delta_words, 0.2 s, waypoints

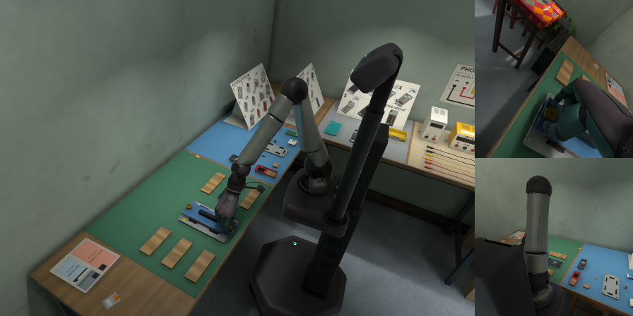R 15 965 792, 0 100 0, -44 0 -90, 20, tips 15 22 124, 15 71 126, 6 43 74, -10 40 66, -22 39 59. Base. Camera 1012, 3 62 79, 100 -5 0

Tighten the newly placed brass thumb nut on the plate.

R left 1 down 1 tipaway 0 close 8t500505500i500493500m500500500r500500500l500500500 B500500500
